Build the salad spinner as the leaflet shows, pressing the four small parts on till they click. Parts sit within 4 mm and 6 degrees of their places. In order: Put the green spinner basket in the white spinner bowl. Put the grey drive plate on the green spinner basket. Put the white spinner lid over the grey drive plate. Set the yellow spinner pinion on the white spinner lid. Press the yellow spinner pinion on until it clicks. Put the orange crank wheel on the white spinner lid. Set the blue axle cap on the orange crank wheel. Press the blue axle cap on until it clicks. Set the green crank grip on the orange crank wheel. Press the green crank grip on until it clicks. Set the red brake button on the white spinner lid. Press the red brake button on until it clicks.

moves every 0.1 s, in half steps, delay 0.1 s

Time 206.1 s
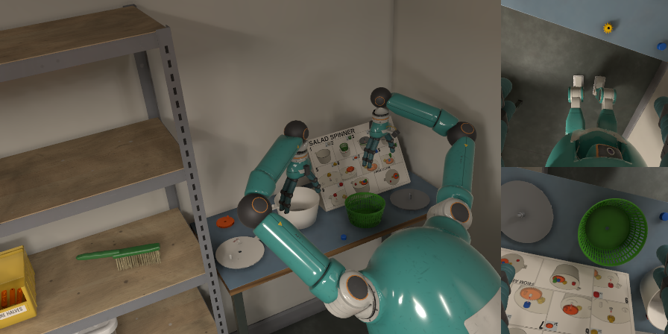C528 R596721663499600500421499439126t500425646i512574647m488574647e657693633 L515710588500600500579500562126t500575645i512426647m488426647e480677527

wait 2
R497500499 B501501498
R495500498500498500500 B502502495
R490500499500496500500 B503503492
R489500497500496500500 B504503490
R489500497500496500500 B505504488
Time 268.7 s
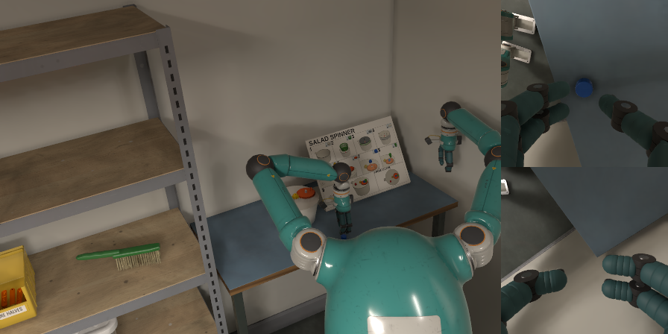C528 R661743668500600500516500599029t500477630i512523631m488522630e674699596 L554774629500600500486500599027t500522645i512479647m488478647e485694612

L504536502
L503530501
L500520500t500497501i500505500m500505500
L499510498t500496501i500506500
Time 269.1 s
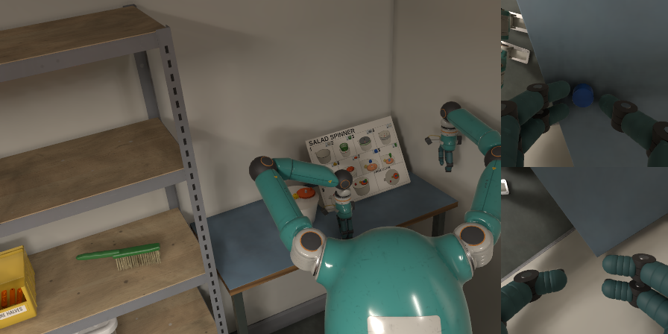C528 R662743668500600500516500599029t500477630i512523631m488522630e674699596 L555781629500600500486500599027t500522645i512479647m488478647e487697615

Lt500495500i500506500m500505500
Lt500494500i500506500m500505500
Lt500494500i500506500m500505500
Lt500499500i500501500m500505500
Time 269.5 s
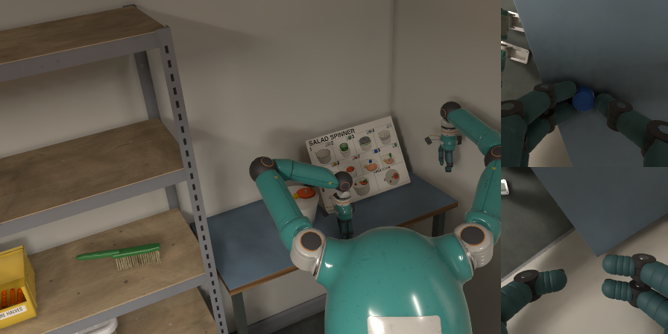C528 R662743668500600500516500599029t500477630i512523631m488522630e674699596 L555782629500600500486500599016t500517646i512485647m488485647e487697615

L500502500i500501499m500506500
Lt500495498i500504498m500502499
Lt500490497i500508498m500504498
Lt500486495i500510497m500506497
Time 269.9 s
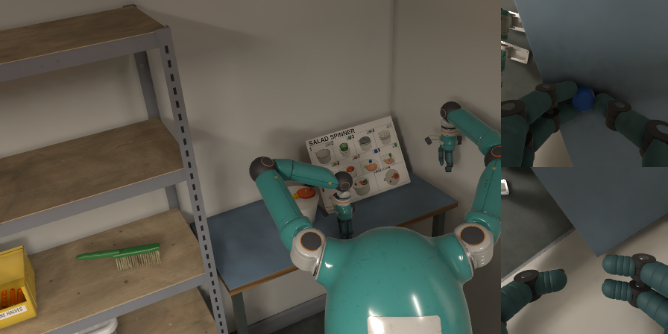C528 R662743668500600500516500599029t500477630i512523631m488522630e674699596 L555782629500600500486500599013t500517646i512486647m488487647e487697615

L500498500t500488495m500507497
L498482501t500488495i500510496m500508497
L495458507i500511496e492478486
L484436525
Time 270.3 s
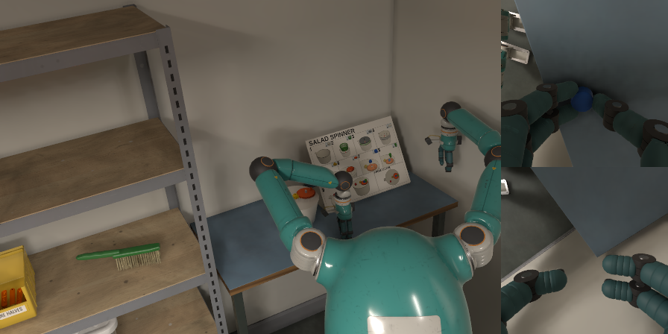C528 R662743668500600500516500599029t500477630i512523631m488522630e674699596 L554779629500600500486500599011t500515646i512486647m488487647e486695613

L470422544
L458418560500498500500
L453420570
L449424577
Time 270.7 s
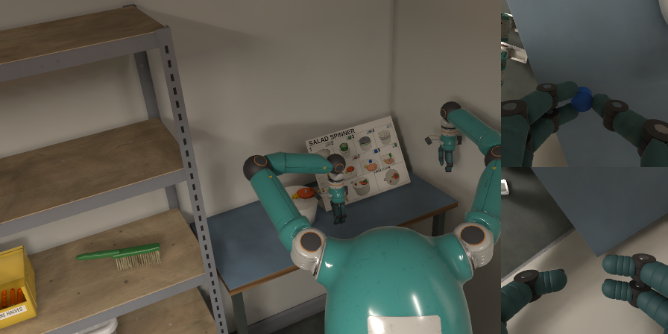C528 R661743668500600500516500599029t500477630i512523631m488522630e674699596 L547763640500600500485500599011t500515646i512486647m488487647e480692609

L447428581
L443436583e505492497
L443442585501498502500
L443454583
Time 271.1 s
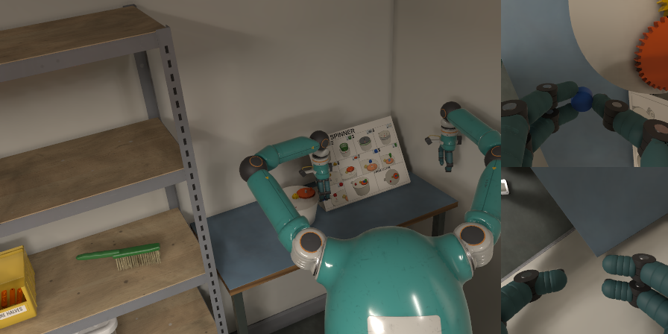C528 R661744668500600500516500599029t500477630i512523631m488522630e674699596 L536748657501600499485501599011t500515646i512486647m488487647e480691608

L448468575
L461494557
L476514534
L490514515
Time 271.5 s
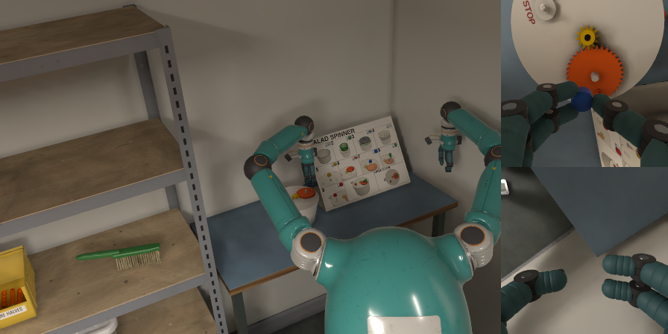C528 R662743668500600500516500599029t500477630i512523631m488522630e674699596 L526743671501600499484501599011t500515646i512486647m488487647e483693611

hold
L501500502
hold
L500504500
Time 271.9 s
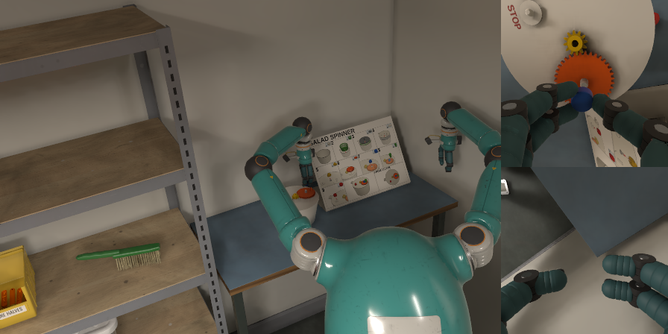C528 R662743668500600500516500599029t500477630i512523631m488522630e674699596 L525744672500600500484500599011t500515646i512486647m488487647e483693611

L498518501497500502500
L499530503496500505500
L500532504
L501526502498500501500
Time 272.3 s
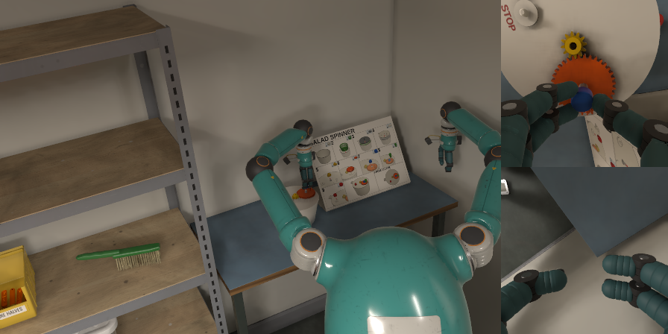C528 R662743668500600500516500599029t500477630i512523631m488522630e674699596 L525749673498600498484501599011t500515646i512486647m488487647e484695613

L499522498
L500516500
L500510500
hold
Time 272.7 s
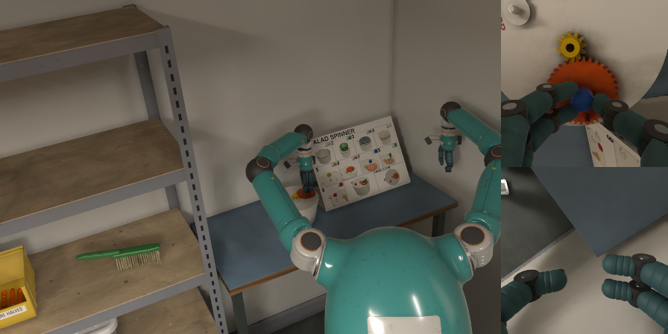C528 R661743668500600500516500599029t500477630i512523631m488522630e674699596 L525753673498600497484502599011t500515646i512486647m488487647e484697613

hold
hold
Lt500495498i500506498m500504498
Lt500499500i500501500m500501500
L500498500t500501500i500498500m500498500
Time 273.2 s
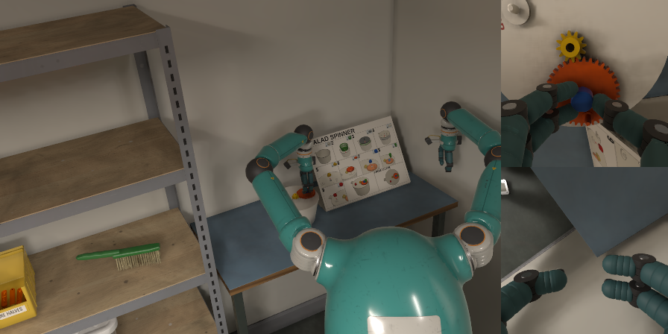C528 R662743668500600500516500599029t500477630i512523631m488522630e674699596 L525753672498600498484502599012t500515646i512486647m488487647e483697613

Lt500502500i500497500m500497500
Lt500503500i500496500m500496500
Lt500503500m500496500
Li500497500
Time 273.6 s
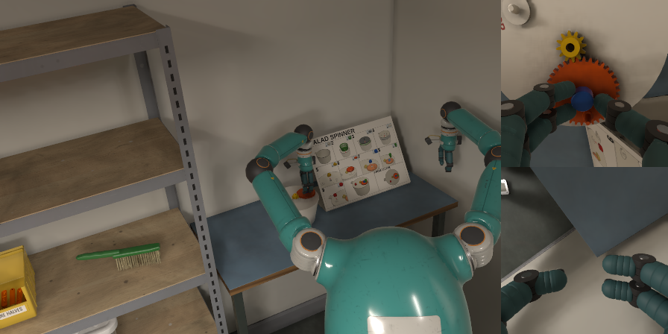C528 R662743668500600500516500599029t500477630i512523631m488522630e674699596 L525753672498600498484502599018t500518646i512482647m488484647e483697613

Li500499499
hold
hold
L501492497
L502476495
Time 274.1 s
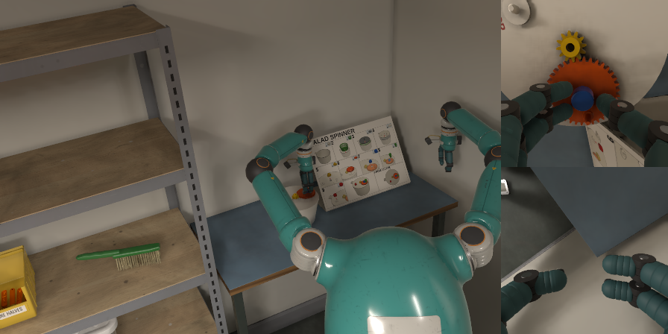C528 R662743668500600500516500599029t500477630i512523631m488522630e674699596 L525752672498600497484502599021t500520646i512481647m488482647e484696613

L502474483503500501500
L505486468
L505504468503500501500e479488482
L505516484
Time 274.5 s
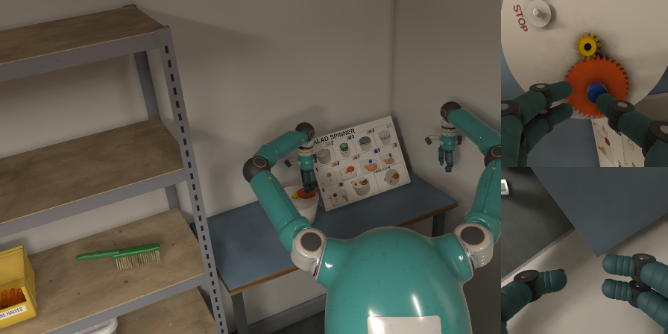C528 R661743668500600500516500599029t500477630i512523631m488522630e674699596 L526750667497600499485500599022t500520646i512481647m488482647e480694610

L501522497
L500528500
L498530501t500501500
L499530498
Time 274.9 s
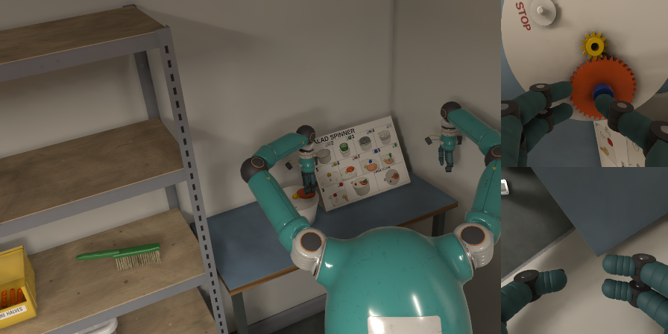C528 R662743668500600500516500599029t500477630i512523631m488522630e674699596 L526751667498600502484498599020t500518644i512481647m488482647e479694610

L499528498
Lt500503503
Lt500504503
L499530498t500504504
L499534498t500505504
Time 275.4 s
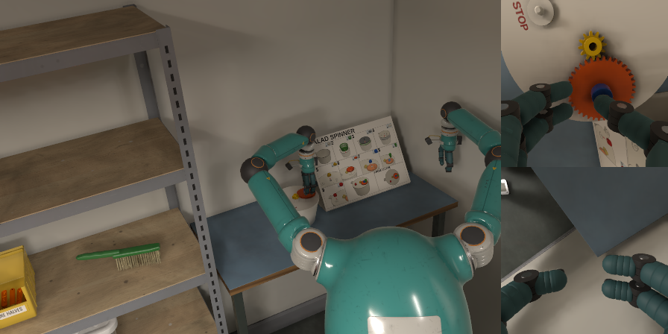C528 R662743668500600500516500599029t500477630i512523631m488522630e674699596 L526751667498600503484497599019t500517644i512481647m488482647e479694610

L499536498
Lt500506504
Lt500507504
hold
Lt500508504
L498524497
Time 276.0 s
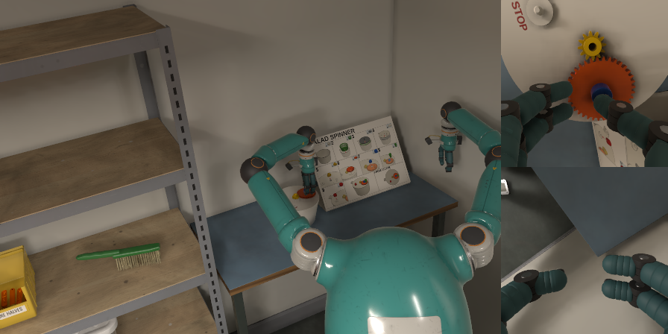C528 R662743668500600500516500599029t500477630i512523631m488522630e674699596 L526751667498600503484496599019t500517644i512481647m488482647e479694609

L498502497t500509504
L492478498493490499500t500513504i500497500m500496500
L482454501496474498500t500512502
L462446501499456498500t500502499i500497500
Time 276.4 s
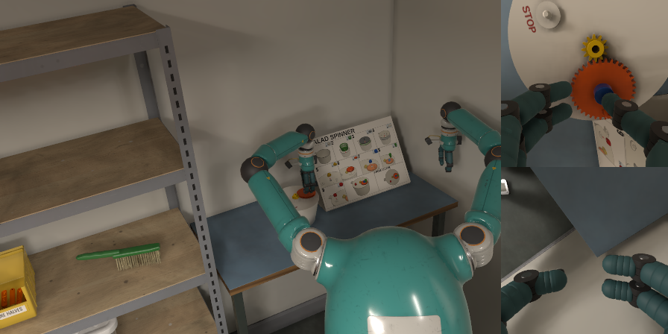C528 R662744668500600500516500599029t500477630i512523631m488522630e674699596 L525746667498600500476499597033t500529648i512479647m488479647e479693609

L434460501500440500500t500496497
L409482501499430498500t500494498e460494470
L394498503501428497500
L384510501502428499500t500498499
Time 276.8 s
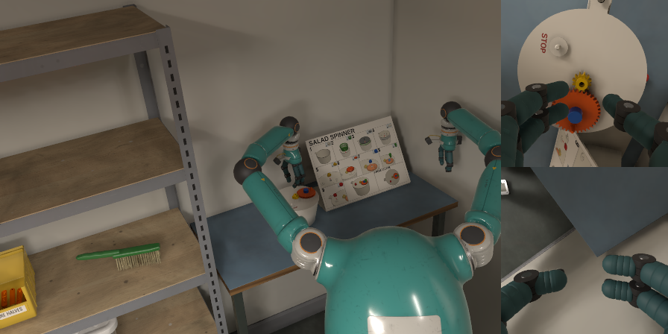C528 R662743668500600500516500599029t500477630i512523631m488522630e674699596 L507741667500600500433500575030t500525646i512478647m488478647e471691603

L378520500502428499500
L376526501504430500500
L375530502504432500500
L375534502503432501500
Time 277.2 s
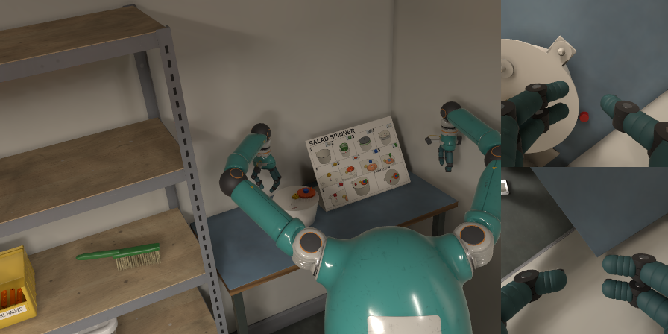C528 R661743668500600500516500599029t500477630i512523631m488522630e674699596 L481746667501600502405500531029t500524645i512478647m488478647e460697595

L375538502503432501500
L376538501503434501500
L376540501503434501500
L379542502504434502500
